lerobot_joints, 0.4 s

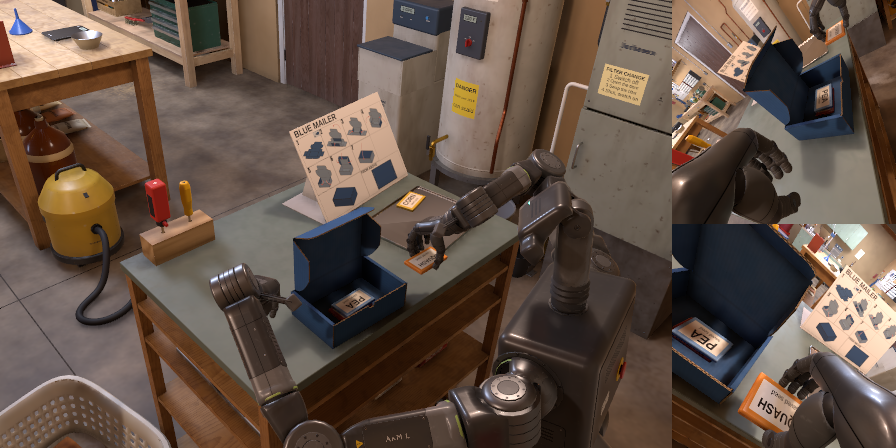R joints 118 50 -85 135 74 -98 92, 417 -171 983, 3 0 -100, 98 -19 3, 54, tips 15 12 124, 21 80 126, 4 80 125, -12 79 122, -28 76 109. L joints 87 47 -45 80 100 -88 -38, 566 245 1008, 9 -8 -99, -35 93 -11, 24, tips 15 -27 125, 21 -66 126, 4 -66 126, -13 -67 122, -28 -69 109. Torso joints 193. Base. Camera -87 936 1874, 48 -68 -55, -81 -58 2
{"right_j1.pos": 118.2, "right_j2.pos": 50.5, "right_j3.pos": -85.5, "right_j4.pos": 134.5, "right_j5.pos": 73.8, "right_j6.pos": -98.1, "right_j7.pos": 92.2, "right_grip.pos": 56, "right_thumb_x.pos": 15.4, "right_thumb_y.pos": 11.6, "right_thumb_z.pos": 124.2, "right_index_x.pos": 21.3, "right_index_y.pos": 80.2, "right_index_z.pos": 125.5, "right_middle_x.pos": 4.0, "right_middle_y.pos": 80.1, "right_middle_z.pos": 125.1, "right_ring_x.pos": -12.5, "right_ring_y.pos": 79.4, "right_ring_z.pos": 121.6, "right_little_x.pos": -27.7, "right_little_y.pos": 76.4, "right_little_z.pos": 109.0, "left_j1.pos": 86.6, "left_j2.pos": 47.1, "left_j3.pos": -45.1, "left_j4.pos": 80.3, "left_j5.pos": 100.1, "left_j6.pos": -87.9, "left_j7.pos": -37.9, "left_grip.pos": 25, "left_thumb_x.pos": 15.3, "left_thumb_y.pos": -26.9, "left_thumb_z.pos": 124.9, "left_index_x.pos": 20.6, "left_index_y.pos": -65.9, "left_index_z.pos": 125.6, "left_middle_x.pos": 4.1, "left_middle_y.pos": -66.0, "left_middle_z.pos": 125.6, "left_ring_x.pos": -12.6, "left_ring_y.pos": -66.8, "left_ring_z.pos": 121.9, "left_little_x.pos": -28.0, "left_little_y.pos": -69.5, "left_little_z.pos": 109.2, "t1.pos": 192.6, "forward.pos": 0.0, "left.pos": 0.0, "turn_left.pos": 0.0}

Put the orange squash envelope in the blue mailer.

{"right_j1.pos": 117.8, "right_j2.pos": 30.1, "right_j3.pos": -87.8, "right_j4.pos": 122.6, "right_j5.pos": 72.5, "right_j6.pos": -99.6, "right_j7.pos": 100.7, "right_grip.pos": 41, "right_thumb_x.pos": 14.9, "right_thumb_y.pos": 24.6, "right_thumb_z.pos": 123.2, "right_index_x.pos": 21.2, "right_index_y.pos": 74.3, "right_index_z.pos": 125.2, "right_middle_x.pos": 4.1, "right_middle_y.pos": 75.4, "right_middle_z.pos": 124.2, "right_ring_x.pos": -12.4, "right_ring_y.pos": 77.2, "right_ring_z.pos": 121.4, "right_little_x.pos": -27.7, "right_little_y.pos": 76.8, "right_little_z.pos": 109.0, "left_j1.pos": 86.7, "left_j2.pos": 47.2, "left_j3.pos": -45.1, "left_j4.pos": 80.4, "left_j5.pos": 100.1, "left_j6.pos": -88.0, "left_j7.pos": -37.7, "left_grip.pos": 25, "left_thumb_x.pos": 15.2, "left_thumb_y.pos": -27.0, "left_thumb_z.pos": 125.0, "left_index_x.pos": 20.6, "left_index_y.pos": -65.9, "left_index_z.pos": 125.6, "left_middle_x.pos": 4.0, "left_middle_y.pos": -66.8, "left_middle_z.pos": 125.8, "left_ring_x.pos": -12.6, "left_ring_y.pos": -66.7, "left_ring_z.pos": 121.9, "left_little_x.pos": -27.9, "left_little_y.pos": -69.3, "left_little_z.pos": 109.2, "t1.pos": 191.8, "forward.pos": 0.1, "left.pos": 0.0, "turn_left.pos": 0.0}
